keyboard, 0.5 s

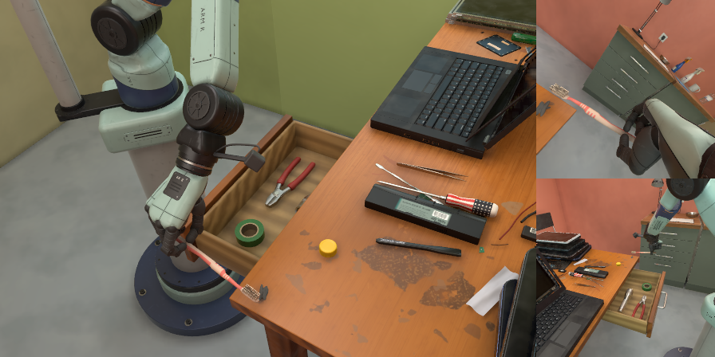R -205 636 502, -11 99 -9, -56 -13 -82, 0, tips 19 36 107, 19 55 108, 6 45 63, -10 43 56, -22 41 51. Camera 1447, -7 70 71, 100 10 0

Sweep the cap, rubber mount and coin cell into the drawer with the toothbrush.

> d1 f30 k2 q1 l2
